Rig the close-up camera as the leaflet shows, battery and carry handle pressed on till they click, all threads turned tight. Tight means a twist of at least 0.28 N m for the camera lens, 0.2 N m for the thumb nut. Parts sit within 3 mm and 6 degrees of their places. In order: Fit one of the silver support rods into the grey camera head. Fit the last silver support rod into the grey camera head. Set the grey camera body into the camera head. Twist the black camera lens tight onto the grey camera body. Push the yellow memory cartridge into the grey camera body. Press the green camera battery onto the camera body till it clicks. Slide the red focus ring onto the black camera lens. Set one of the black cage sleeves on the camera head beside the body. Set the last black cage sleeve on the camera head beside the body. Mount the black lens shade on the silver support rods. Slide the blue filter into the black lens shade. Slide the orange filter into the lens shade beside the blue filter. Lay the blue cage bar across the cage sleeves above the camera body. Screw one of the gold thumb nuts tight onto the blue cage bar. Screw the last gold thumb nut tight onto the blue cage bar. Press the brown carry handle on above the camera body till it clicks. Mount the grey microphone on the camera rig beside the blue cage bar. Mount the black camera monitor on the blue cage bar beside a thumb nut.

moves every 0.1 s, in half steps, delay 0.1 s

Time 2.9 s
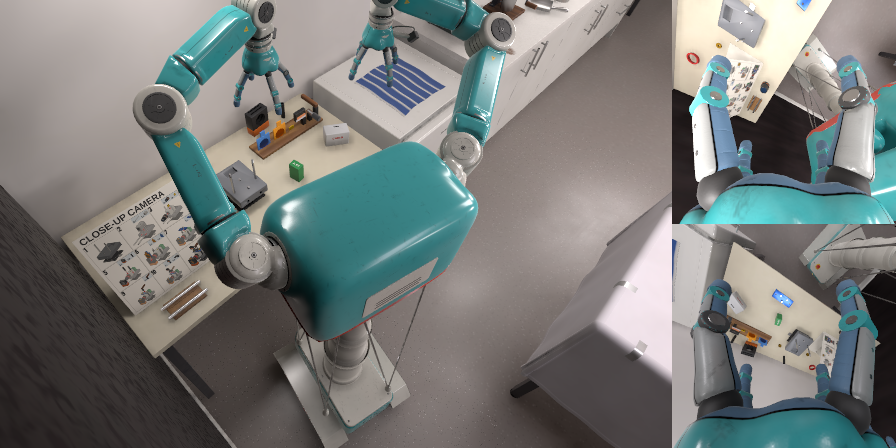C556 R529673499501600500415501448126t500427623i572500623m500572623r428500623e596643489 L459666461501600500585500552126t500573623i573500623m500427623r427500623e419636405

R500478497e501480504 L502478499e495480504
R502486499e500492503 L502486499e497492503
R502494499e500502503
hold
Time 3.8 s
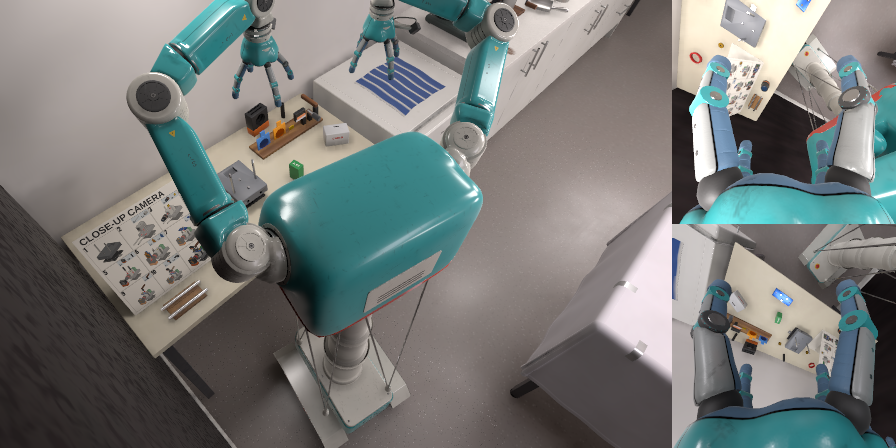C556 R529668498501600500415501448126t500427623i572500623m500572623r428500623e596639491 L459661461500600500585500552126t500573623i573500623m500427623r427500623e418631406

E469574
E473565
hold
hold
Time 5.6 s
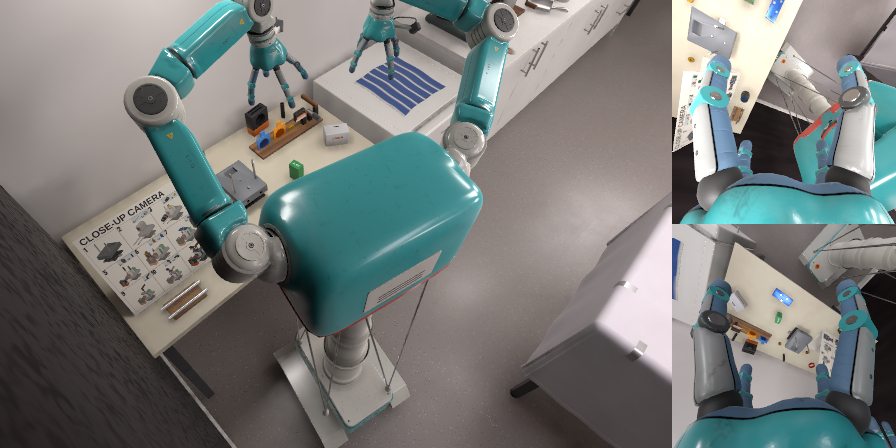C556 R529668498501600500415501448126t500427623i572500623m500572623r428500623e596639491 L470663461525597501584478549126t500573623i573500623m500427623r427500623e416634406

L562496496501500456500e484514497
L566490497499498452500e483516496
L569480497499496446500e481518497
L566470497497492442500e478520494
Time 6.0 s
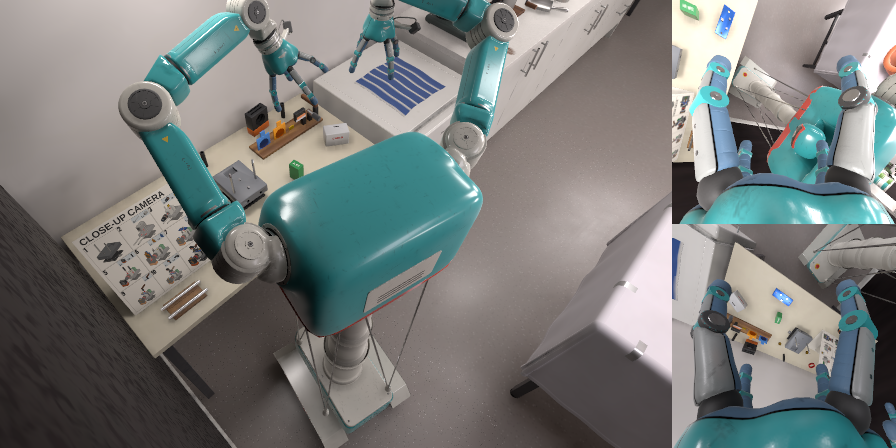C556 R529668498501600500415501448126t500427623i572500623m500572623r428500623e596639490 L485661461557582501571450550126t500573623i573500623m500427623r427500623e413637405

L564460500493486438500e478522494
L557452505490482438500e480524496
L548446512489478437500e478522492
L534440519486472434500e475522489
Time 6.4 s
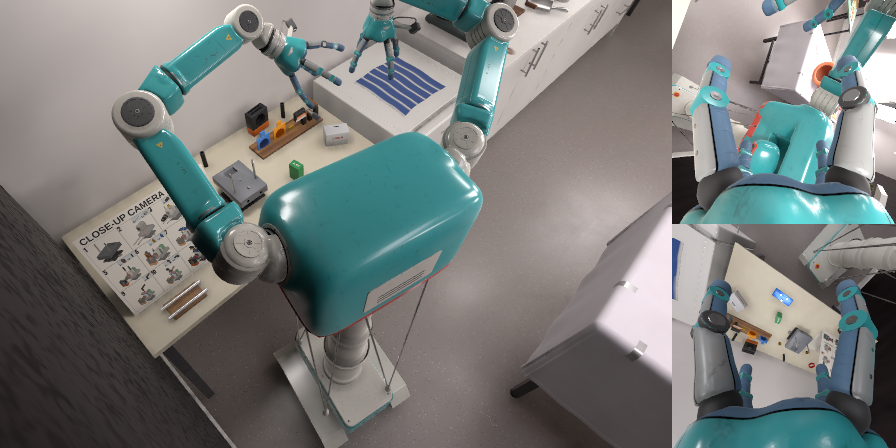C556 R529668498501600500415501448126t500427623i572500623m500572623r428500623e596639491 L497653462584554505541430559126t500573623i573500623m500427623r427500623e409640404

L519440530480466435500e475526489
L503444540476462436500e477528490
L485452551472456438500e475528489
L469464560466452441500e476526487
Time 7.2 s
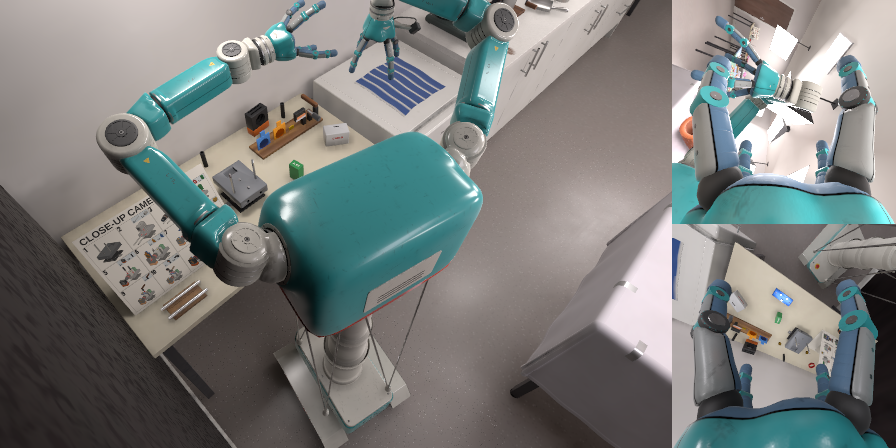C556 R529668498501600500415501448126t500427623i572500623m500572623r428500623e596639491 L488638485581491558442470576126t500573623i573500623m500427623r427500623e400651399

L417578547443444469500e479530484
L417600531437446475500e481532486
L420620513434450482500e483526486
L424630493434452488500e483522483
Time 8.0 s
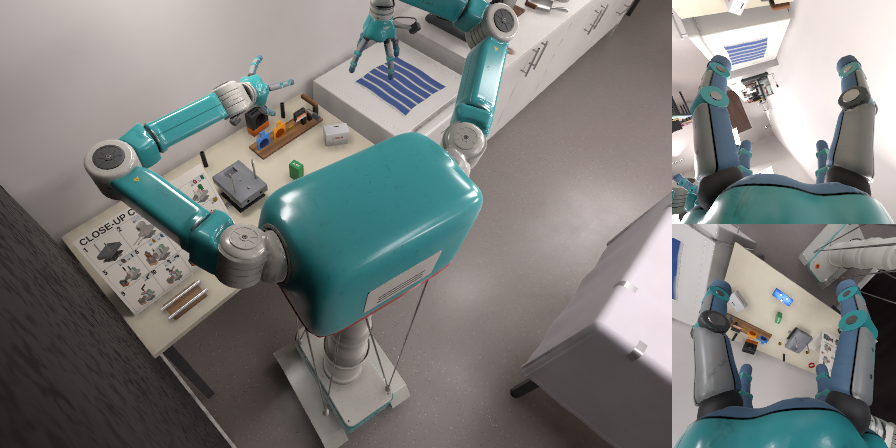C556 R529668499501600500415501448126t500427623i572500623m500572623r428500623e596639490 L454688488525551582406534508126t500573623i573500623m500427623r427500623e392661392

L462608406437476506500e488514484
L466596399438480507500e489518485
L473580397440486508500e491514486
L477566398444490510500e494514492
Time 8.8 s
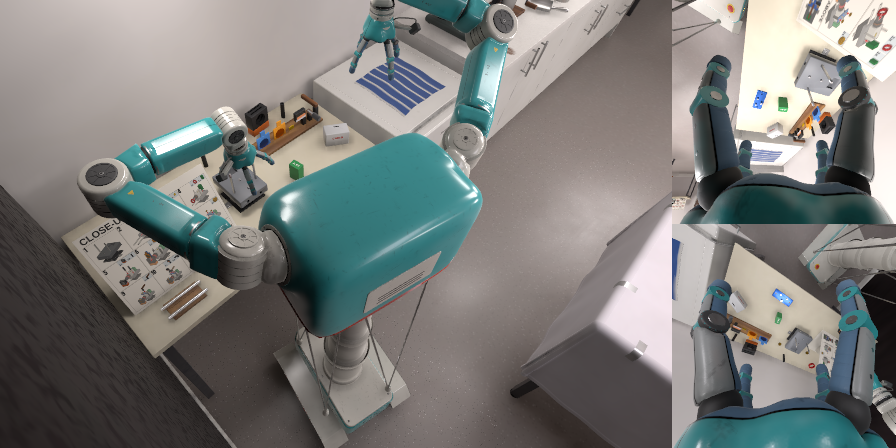C556 R529668498501600500415501448126t500427623i572500623m500572623r428500623e596639490 L441723446504598521406511467126t500573623i573500623m500427623r427500623e387668385

L492516442473498506500e497508495
L494508455479500503500e498508496
L495502469485500502500
L497500482
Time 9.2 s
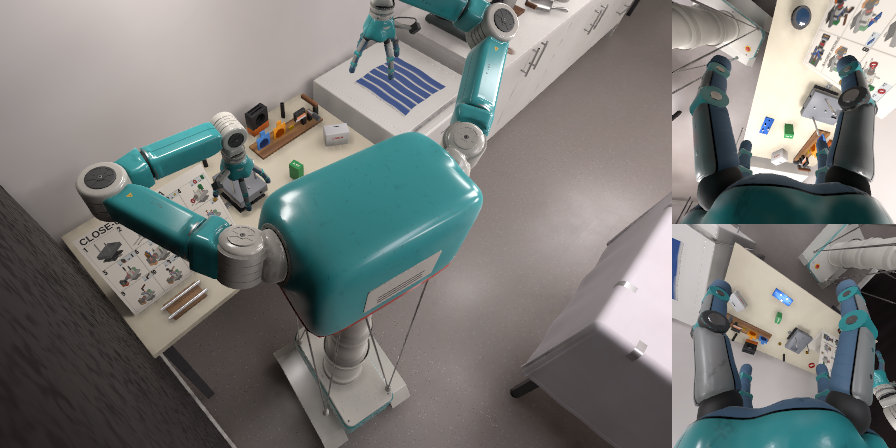C556 R529668499501600500415501448126t500427623i572500623m500572623r428500623e596639491 L440726435501600502406502465126t500573623i573500623m500427623r427500623e387669384

L499500492497500500500
hold
hold
L501496498
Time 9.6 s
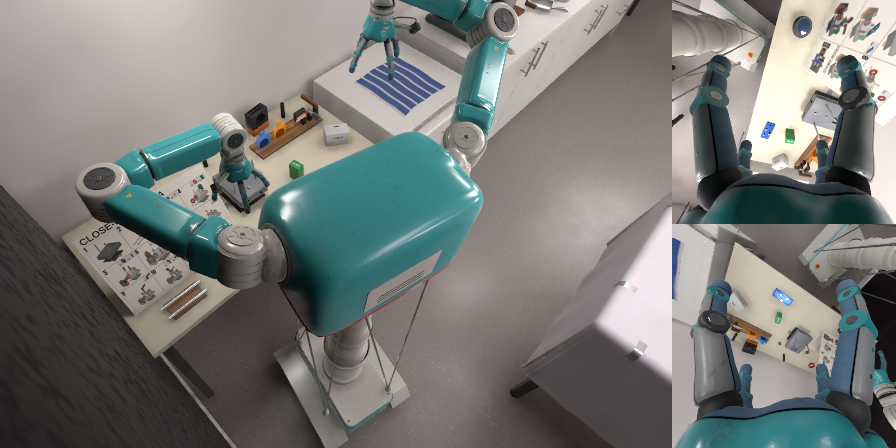C556 R529668498501600500415501448126t500427623i572500623m500572623r428500623e596639491 L439727433500600500406500465126t500573623i573500623m500427623r427500623e386669384

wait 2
R497500495499498502500
R492504488493494505500
R485510481488488505500
R480516474482484508500e497506503
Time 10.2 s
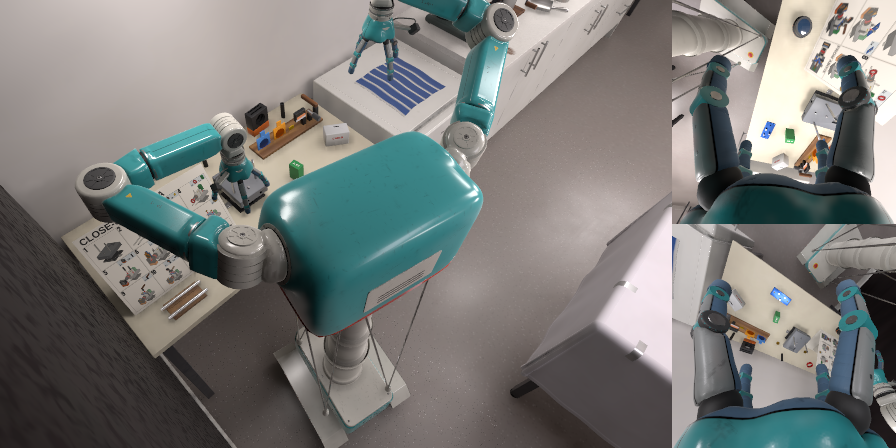C556 R528669497499600498416498446126t500427623i572500623m500572623r428500623e596639491 L439726433500600500406500465126t500573623i573500623m500427623r427500623e386669384

R472518468478482513500e499504502
R469520460473480516500e496508505
R463520452467478519500e493514508
R457520446463478524500e493514508
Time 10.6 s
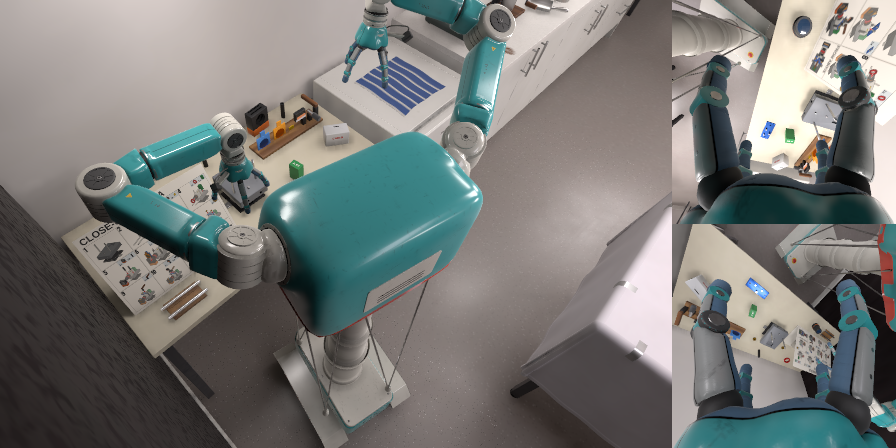C556 R522673491492598482424482437126t500427623i572500623m500572623r428500623e595640492 L439726433500600500406500465126t500573623i573500623m500427623r427500623e386669384

R452516442459478528500e492518509
R449510437457480534500e492518509
R446504437454486537500e494524510
R442496442452492540500e491524511
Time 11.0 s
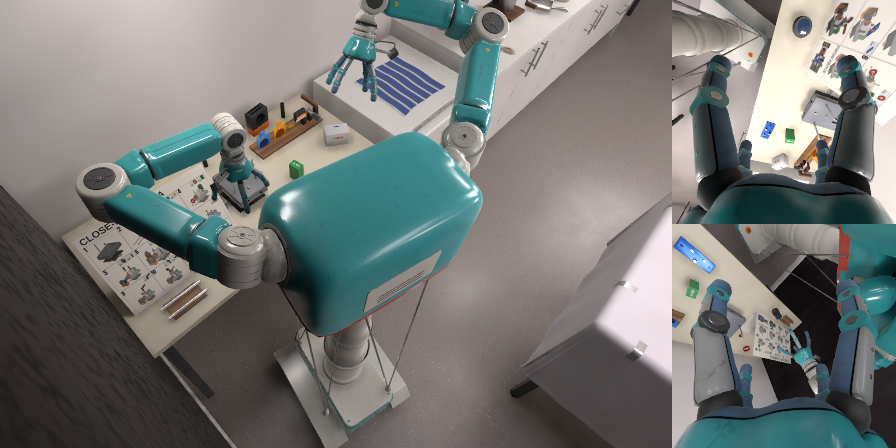C556 R511677478479585452442449436126t500427623i572500623m500572623r428500623e593644494 L439726433501600500406500465126t500573623i573500623m500427623r427500623e386669384

R437490451450498542500e492530512
R432484462451508545500e491528511
R429482478452518543500e494532510
R426484497453528542500e491534511
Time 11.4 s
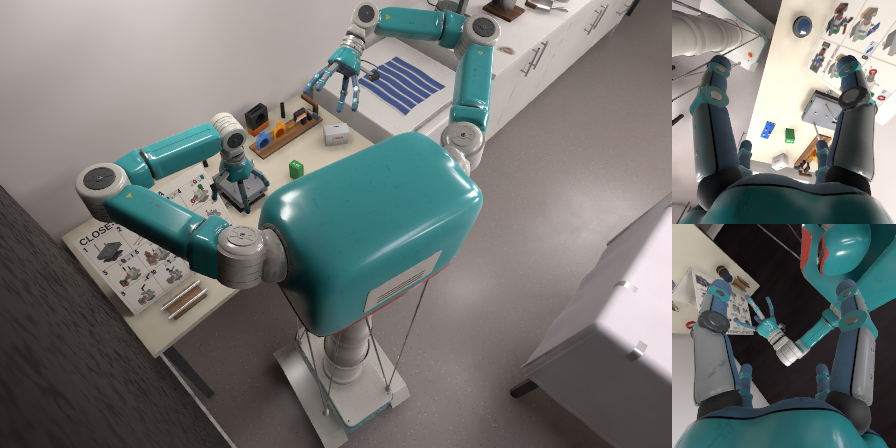C556 R495674466455548425467413464126t500427623i572500623m500572623r428500623e591651496 L439726433500600500406500465126t500573623i573500623m500427623r427500623e386669384

R425494517456538536500e491536511
R426510539461548527500e492534509
R429530557466556515500e493534508
R437556570470562503500e493540508
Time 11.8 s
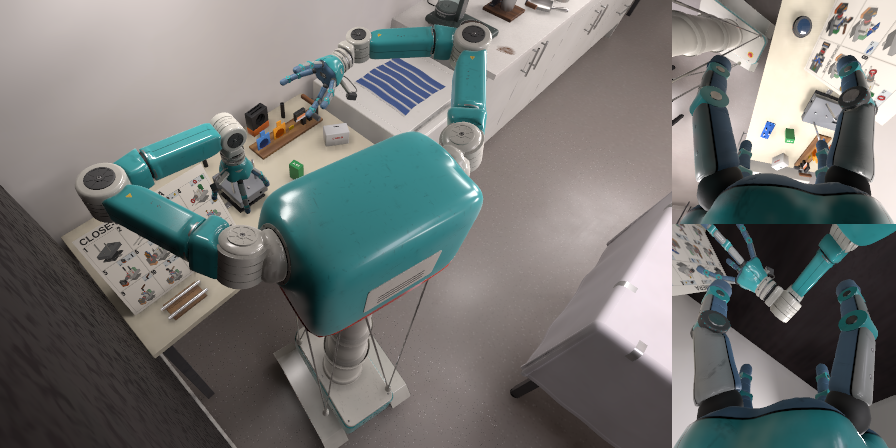C556 R480673470430515431483402497126t500427623i572500623m500572623r428500623e589657498 L439726433500600500406500465126t500573623i573500623m500427623r427500623e386669384

R448580574475564489500e495538506
R465590565478560476500e495524503
R478586547481554464500
R487570531484546460500
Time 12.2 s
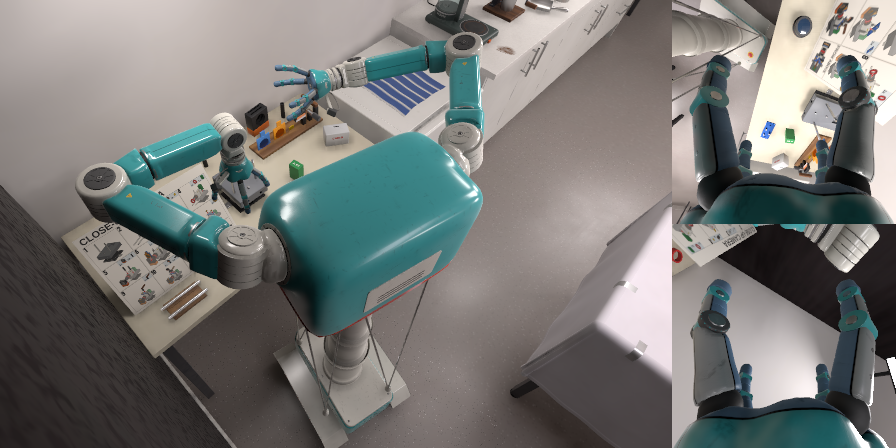C556 R468689485406510466481404523126t500427623i572500623m500572623r428500623e587663499 L439726433501600500406500465126t500573623i573500623m500427623r427500623e386670384

R490556523487540460500
R496548520490536460500e482502503
R505546512493532459500e482508503
R517550502494528455500e489510504
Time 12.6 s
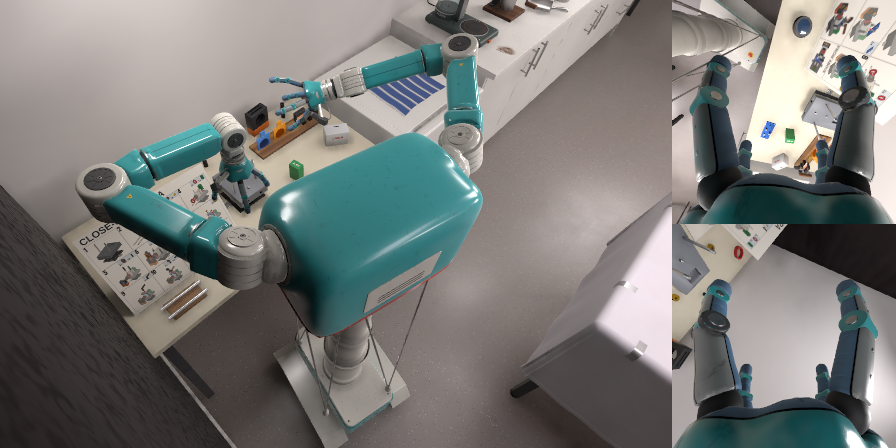C556 R465703492407535493465416540126t500427623i572500623m500572623r428500623e585664500 L439726433500600500406500465126t500573623i573500623m500427623r427500623e386670384

R527548494493524454500e482508503
R536548489493518454500e487508502
R544546480494514452500e483504501
R549542474494510452500e483504501
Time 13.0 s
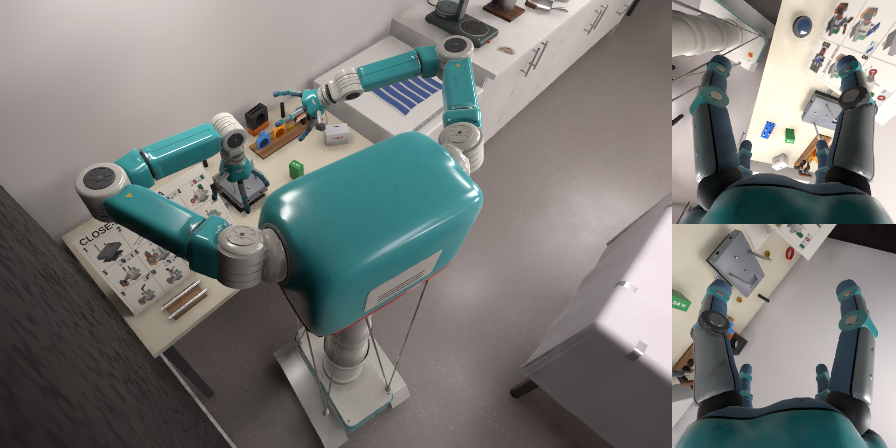C556 R472717492426567506445435553126t500427623i572500623m500572623r428500623e581667500 L439726433500600500406500465126t500573623i573500623m500427623r427500623e386670384

R555532471494506452500e483506501
R559528469495502454500e486504501
R559522469496500456500e486504501
R559516469496498459500e489506501
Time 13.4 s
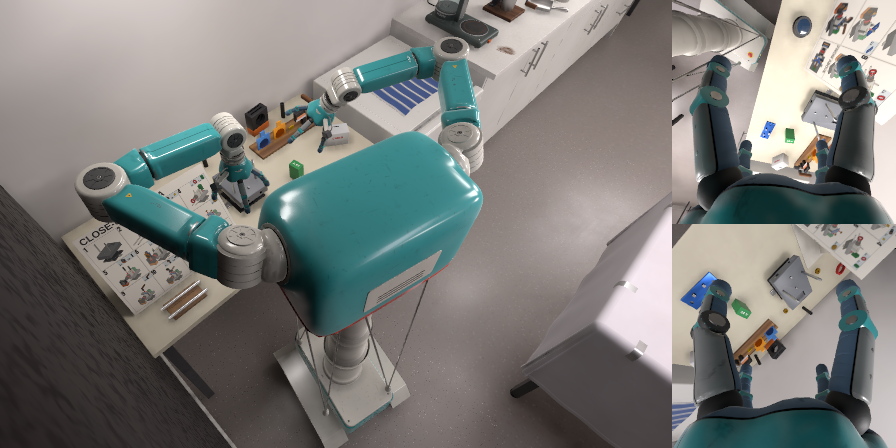C556 R484725486454588506429459557126t500427623i572500623m500572623r428500623e578668501 L439726433501600500406500465126t500573623i573500623m500427623r427500623e386670384

R556508469496496462500e489506501
R555506471496494465500e487504499
R549500474498494469500e492502501
R545498478498494472500e492504501
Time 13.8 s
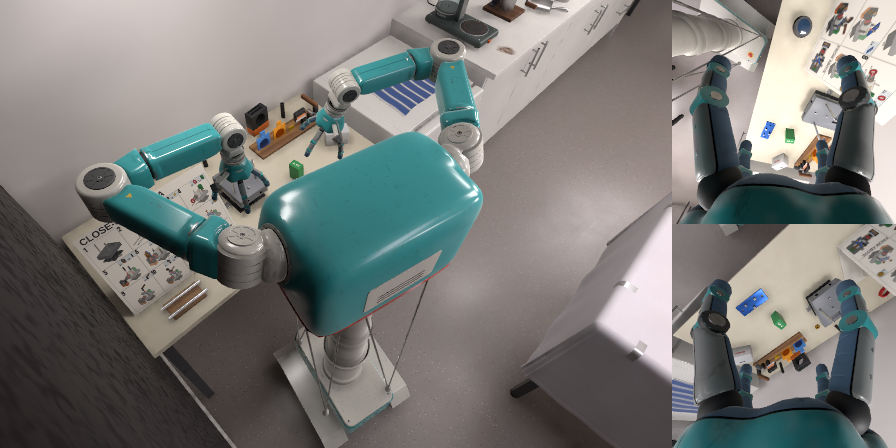C556 R495727480476597502420479556126t500427623i572500623m500572623r428500623e577668501 L439726433501600500406500465126t500573623i573500623m500427623r427500623e386670384

R539496483498494475500e493506502
R533496486499494480500e494506500
R526496488499496486500
R519496490499496489500
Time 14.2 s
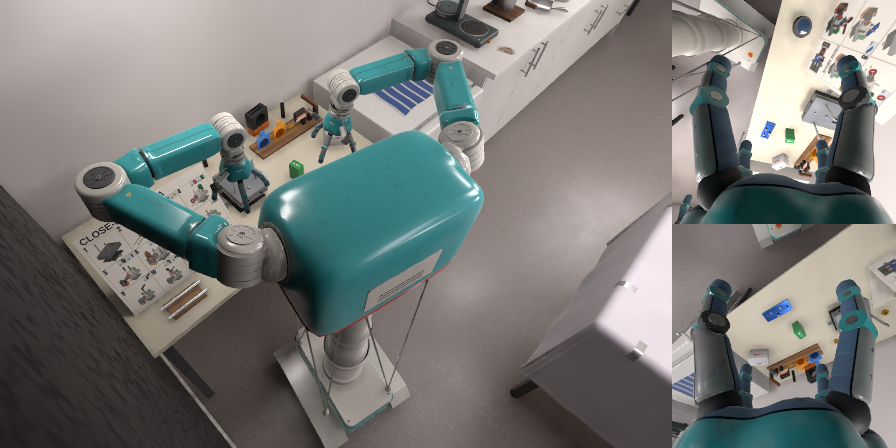C556 R504727477494600500415495553126t500427623i572500623m500572623r428500623e575669501 L439726433500600500406500465126t500573623i573500623m500427623r427500623e386669384

R512494492499498492500
R507496495
hold
hold
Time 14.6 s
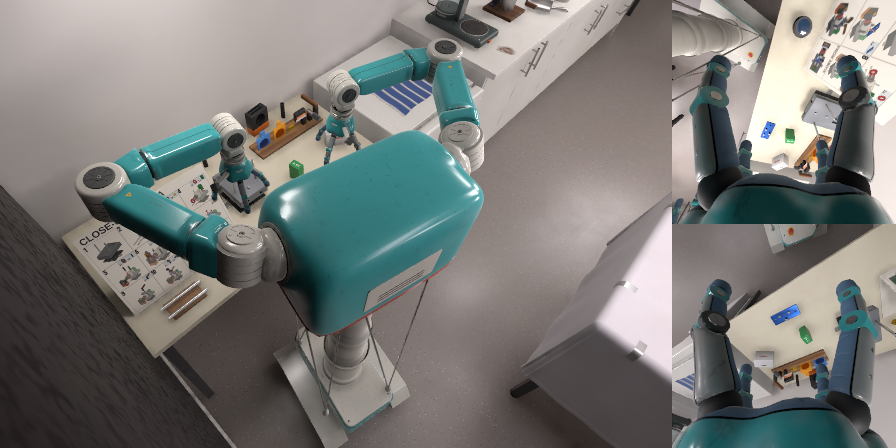C556 R507726475500600500414500551126t500427623i572500623m500572623r428500623e575668501 L439726433501600500406500465126t500573623i573500623m500427623r427500623e386669384

hold
hold
hold
R501494498
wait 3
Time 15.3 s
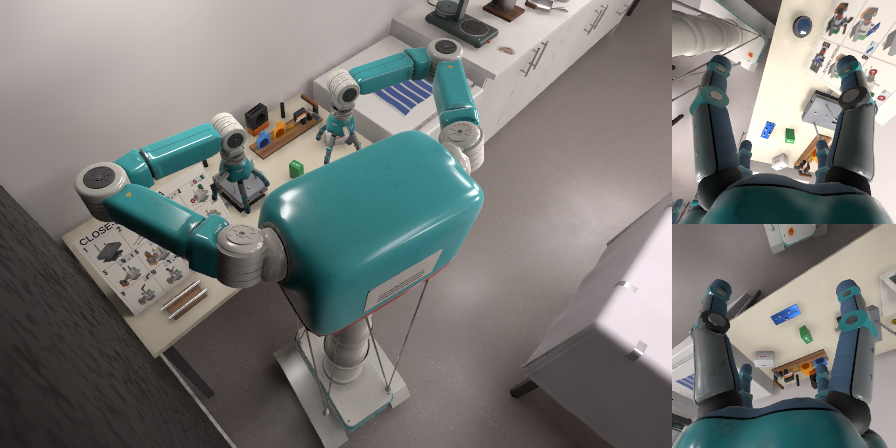C556 R507726475500600500414500551126t500427623i572500623m500572623r428500623e575668501 L439726433500600500406500465126t500573623i573500623m500427623r427500623e386669384

hold
B501500496
B501500489
B502500479
R503498497 B503499471
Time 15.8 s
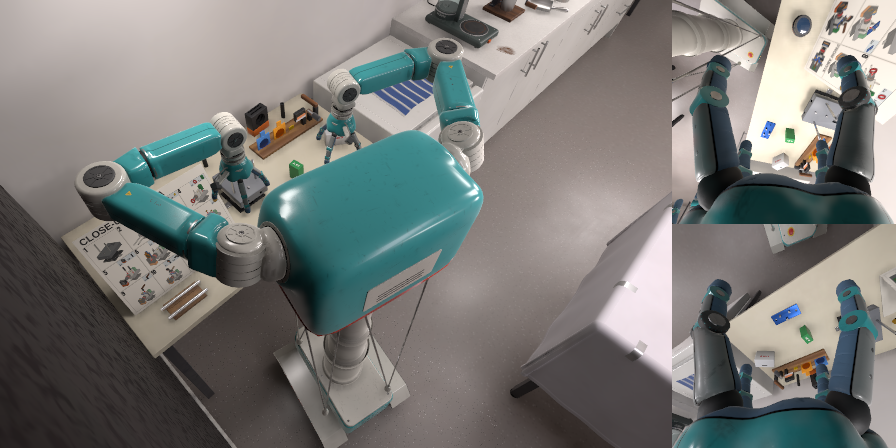C556 R508726476500600500415500552126t500427623i572500623m500572623r428500623e576668500 L439726434501600500406501466126t500573623i573500623m500427623r427500623e386669385

B504498465
R503498500 L502498501 B505497459
B506496453
B507494448
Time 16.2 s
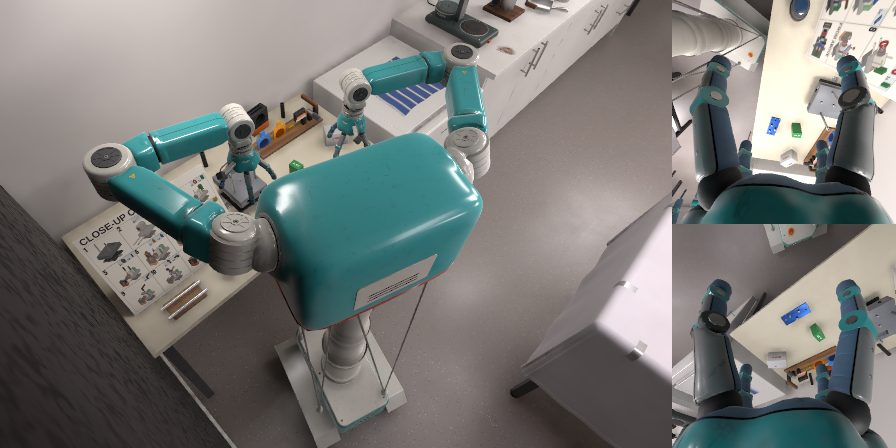C556 R516726477500600500420500561126t500427623i572500623m500572623r428500623e586668495 L444726443500600500403501476126t500573623i573500623m500427623r427500623e386669400

B508493443
B509491443
B509488440
L502498501 B510486435
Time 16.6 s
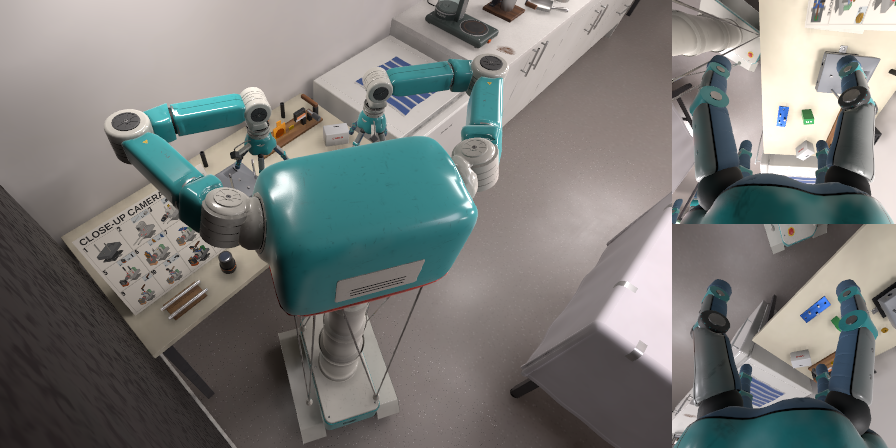C556 R532726478500600500433500574126t500427623i572500623m500572623r428500623e604668483 L454726458500600500400500494126t500573623i573500623m500427623r427500623e389669427

B512484431
B513482432
B513479436
R500498498 B513477437
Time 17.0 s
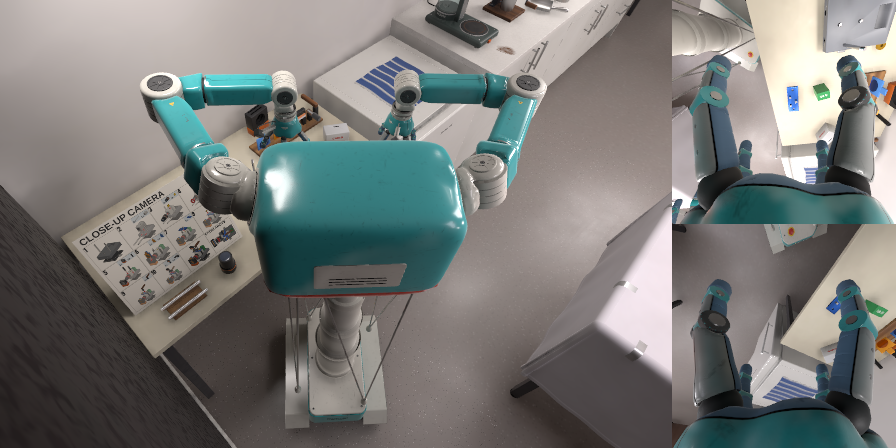C556 R554726476500600500456500590126t500427623i572500623m500572623r428500623e627668458 L474726478500600500402500521126t500573623i573500623m500427623r427500623e405669469

R500498498 B513474438
B513472438
B513469438
B512467439
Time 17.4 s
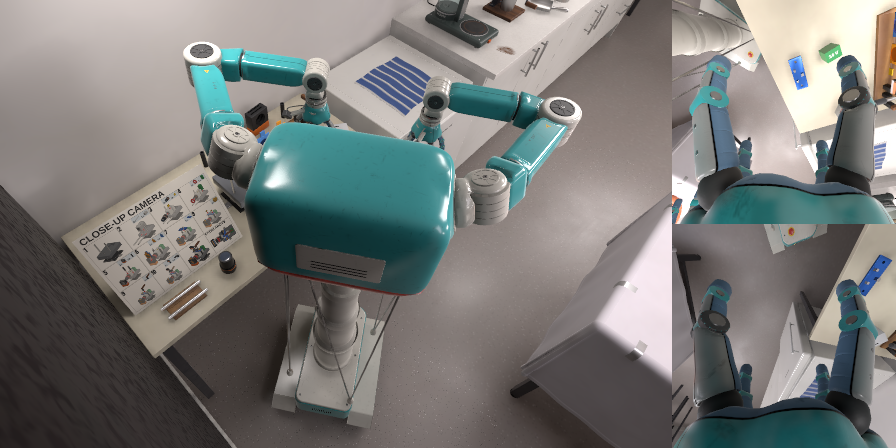C556 R570726470500600500476500597126t500427623i572500623m500572623r428500623e636668441 L493726489500600500409500542126t500573623i573500623m500427623r427500623e420669492

B511465441
L500498498 B510462445
B509459449
B509457453
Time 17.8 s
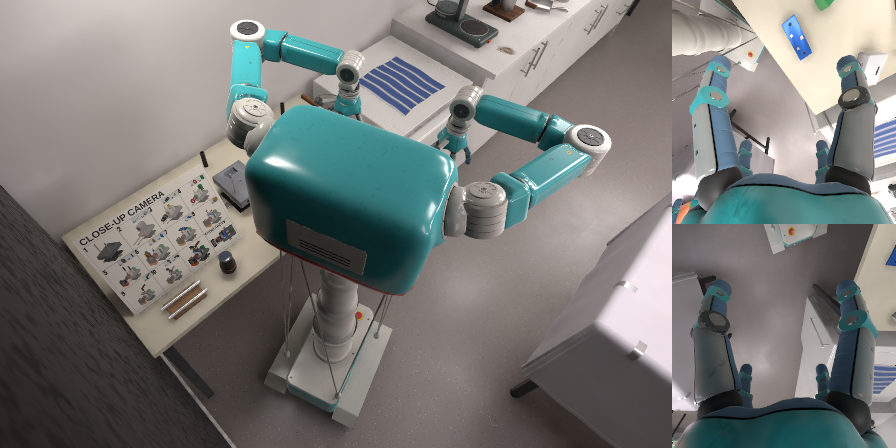C556 R587726462500600500499500600126t500427623i572500623m500572623r428500623e644668417 L516726498500600500421500562126t500573623i573500623m500427623r427500623e446669518

B508455458
B507452464
B505450470
B504448476
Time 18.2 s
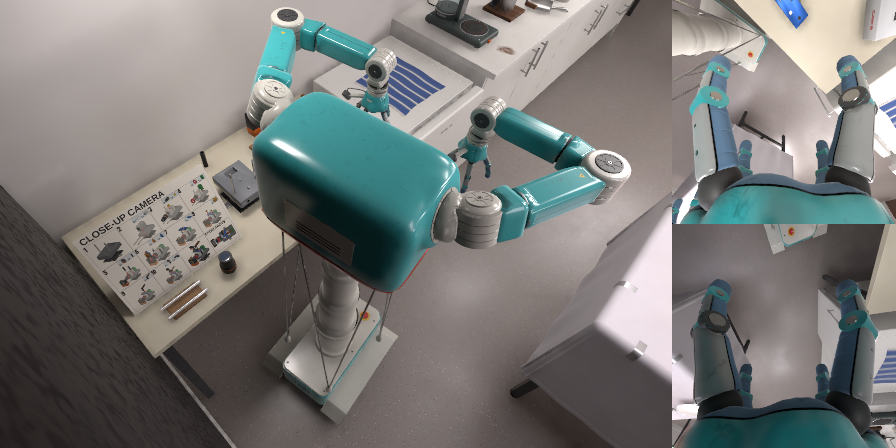C556 R600726452500600500520500598126t500427623i572500623m500572623r428500623e646668395 L538726502500600500436500577126t500573623i573500623m500427623r427500623e476669537

B502447483
B501445490
B500444497
B499442505
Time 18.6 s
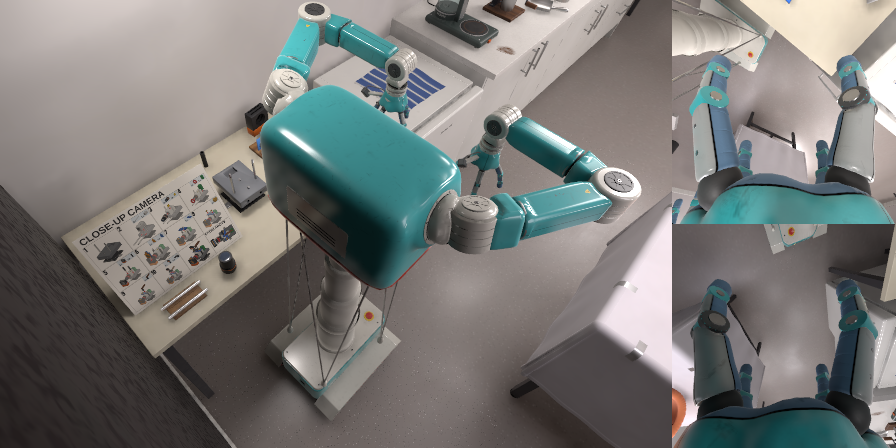C556 R606726446500600500530500595126t500427623i572500623m500572623r428500623e646668386 L549726503500600499444500583126t500573623i573500623m500427623r427500623e488669542

R496496498 B497442510
L493496497 B496442504
B496445487
B499445488
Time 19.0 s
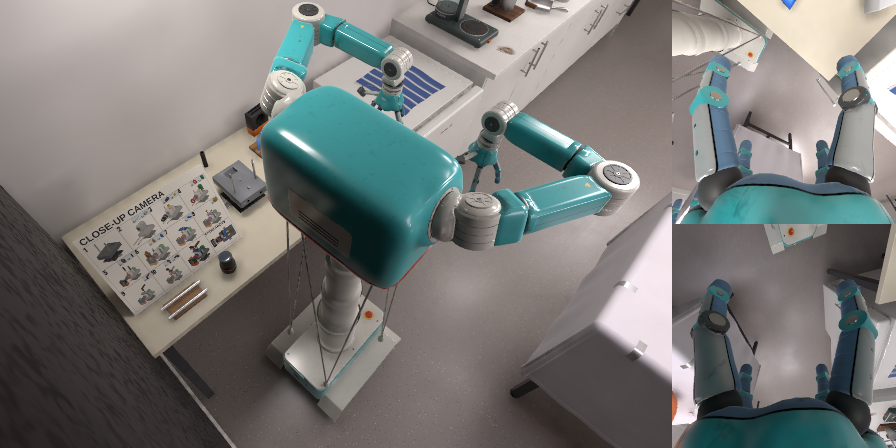C556 R603726450500600500525500597126t500427623i572500623m500572623r428500623e647668392 L544726504500600499440501580126t500573623i573500623m500427623r427500623e482669540

B501445507
B502444533
R493496505 B501444548
B500446540
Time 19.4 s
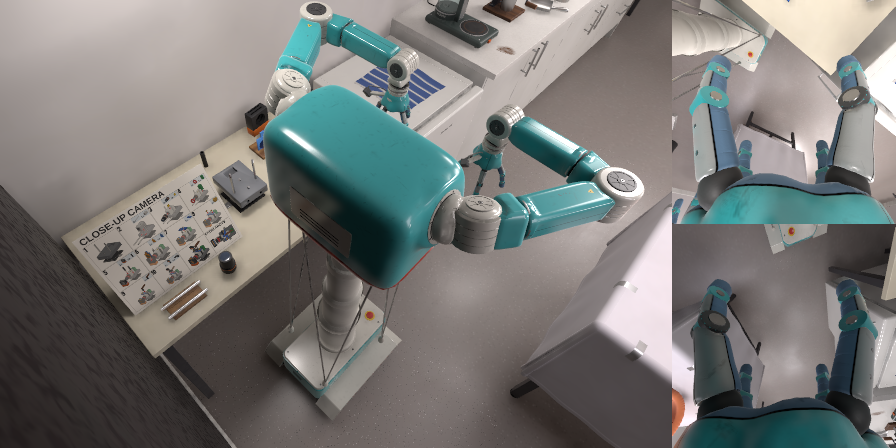C556 R605726452499600500523500597126t500427623i572500623m500572623r428500623e649668399 L544727505500600499438500579126t500573623i573500623m500427623r427500623e477669538

L497496495 B499450525
B501451536
L503498501 B502451556
R495498503 B502452576
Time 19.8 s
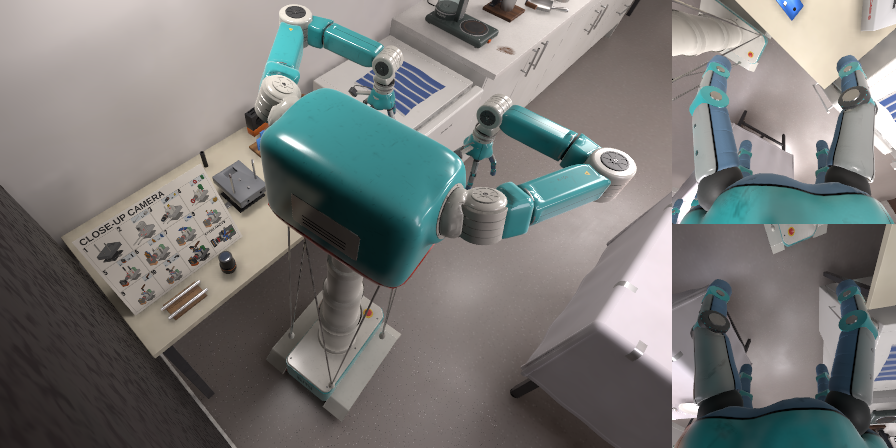C556 R603726456500600500517500598126t500427623i572500623m500572623r428500623e650668403 L539726505500600500434500575126t500573623i573500623m500427623r427500623e474669537

R490496503 L489498501 B501454579
B499458570
B500461575
R500498500500498500500 B500463577
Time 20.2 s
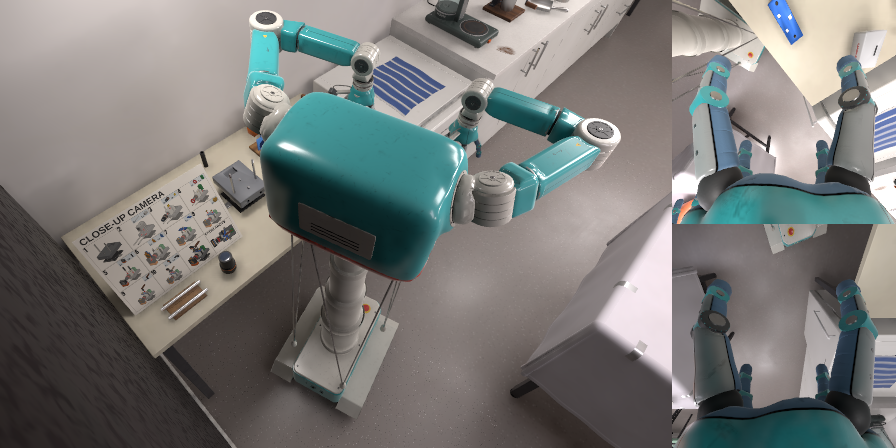C556 R592726475500600500495500600126t500427623i572500623m500572623r428500623e650668436 L519726507500600500419500558126t500573623i573500623m500427623r427500623e446669522

B501465580
L496498501 B501468583
B502471582
B503474586
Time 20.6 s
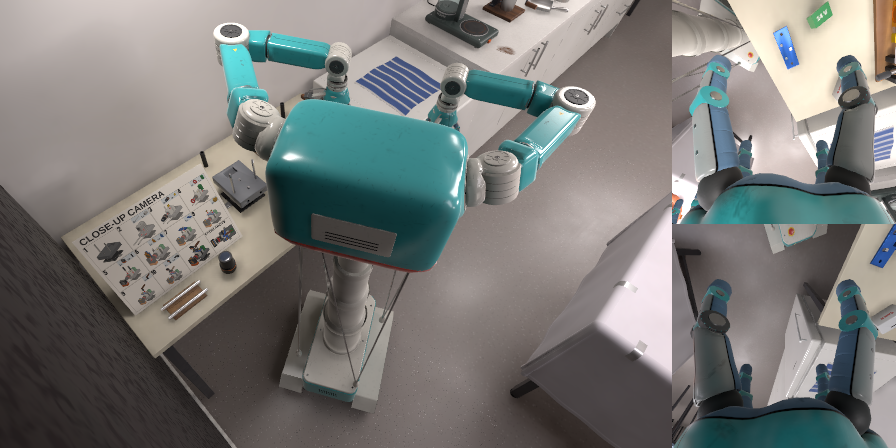C556 R580726487500600500475500597126t500427623i572500623m500572623r428500623e646668457 L502726506500600500409501542126t500573623i573500623m500427623r427500623e430669509

B504477590
R498498502 B504480595
B505483596
L498498498 B506486592
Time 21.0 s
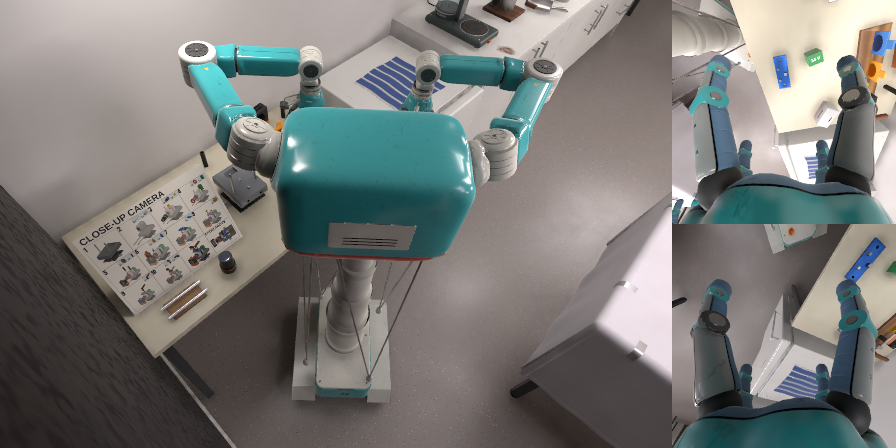C556 R563726500500600500453500588126t500427623i572500623m500572623r428500623e634668487 L483726500500600500402500519126t500573623i573500623m500427623r427500623e412669485

R500498500 B507489592
B507492594
B508494594
B508498590
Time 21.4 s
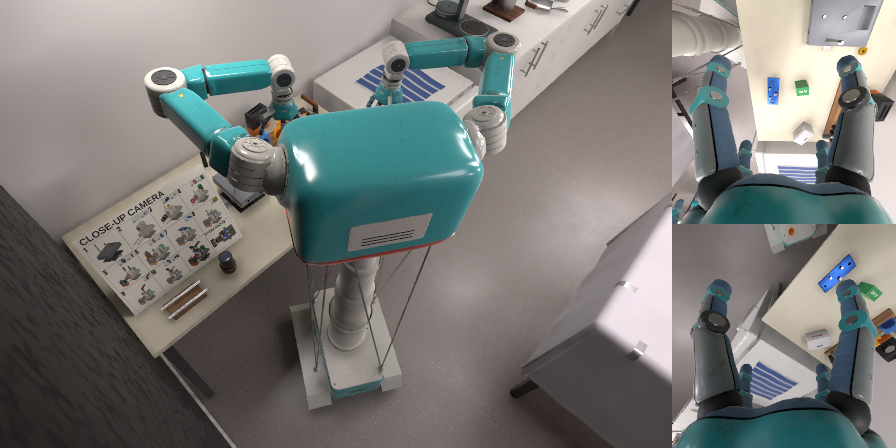C556 R541726510500600500432500574126t500427623i572500623m500572623r428500623e613668514 L464726489500600500400500494126t500573623i573500623m500427623r427500623e399669457

B509501587
B510503585
B510506581
B509508577
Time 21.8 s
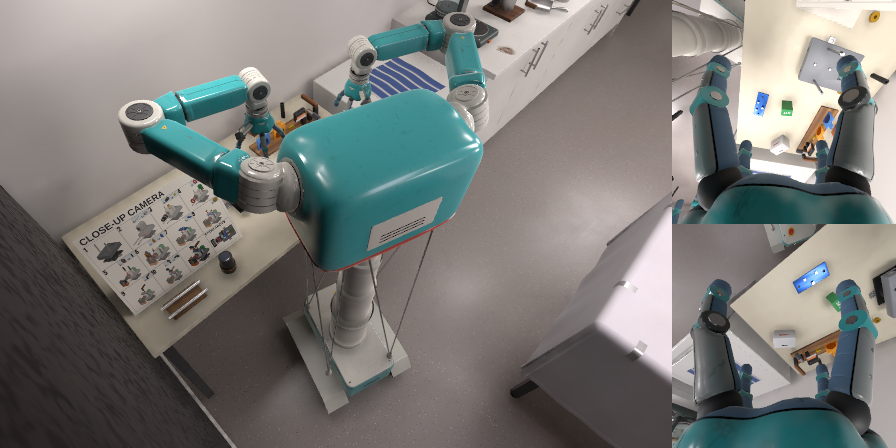C556 R515726514500600500414500552126t500427623i572500623m500572623r428500623e579668541 L446726473500600500406500466126t500573623i573500623m500427623r427500623e393669420

B508511570
R501498499 B508514561
B507516554
B506518547
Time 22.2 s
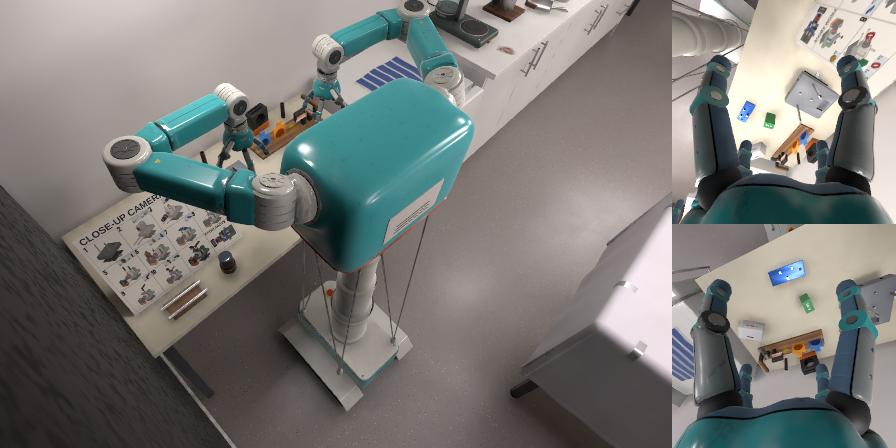C556 R495726513500600500406500533126t500427623i572500623m500572623r428500623e555668552 L436726459500600500415500447126t500573623i573500623m500427623r427500623e394669400

L501498502 B505520545
B504522541
B503524535
B503526535
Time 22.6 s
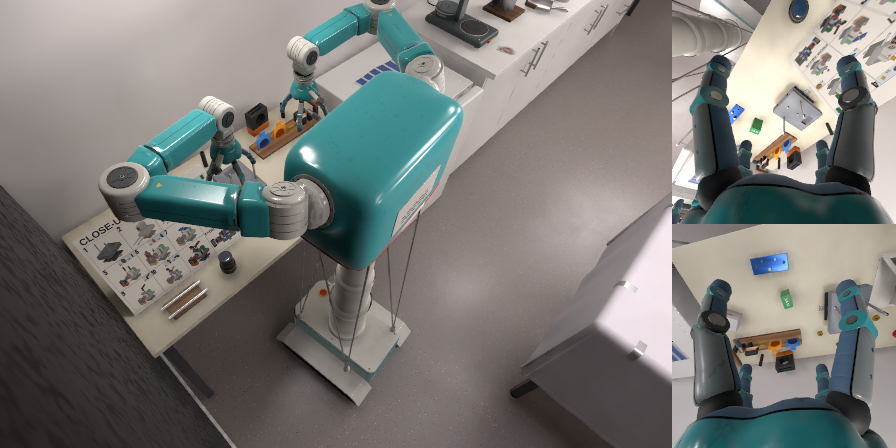C556 R479726511500600500402500517126t500427623i572500623m500572623r428500623e533668558 L430726448500600500424501435126t500573623i573500623m500427623r427500623e398669383

B504527534
B504529528
B504530522
B504531521
